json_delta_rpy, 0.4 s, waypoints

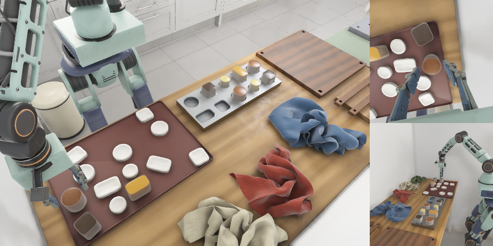R 506 -327 84, 0 -1 -100, 0 -100 1, 63. Base. Camera 868 -256 669, -48 40 -78, 62 79 2

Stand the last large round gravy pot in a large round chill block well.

{"arm": {"position": {"x": -1.5, "y": -1.4, "z": -31.0}, "rotation": {"roll": 0.0, "pitch": 0.0, "yaw": -0.5}}}
